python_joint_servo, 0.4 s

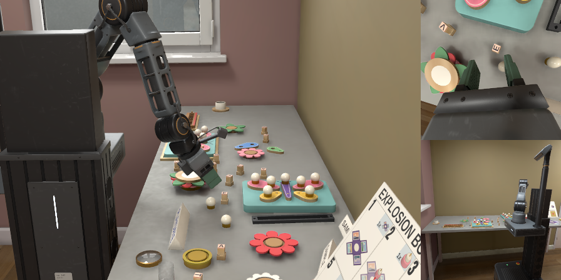R joints 121 33 128 -86 -27 -144, -71 -388 79, 23 -50 -84, -91 -41 -1, 49. Torso joints 519. Base. Camera -1394 -434 612, 95 3 -30, 3 -100 -2
arm.servo_j([2.104, 0.580, 2.241, -1.501, -0.466, -2.511])
arm.gripper.move(0.049)
torso.move(0.519)
base.move(0.000, 0.000, 0.000)

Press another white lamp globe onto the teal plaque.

arm.servo_j([2.154, 0.633, 2.176, -1.559, -0.472, -2.493])
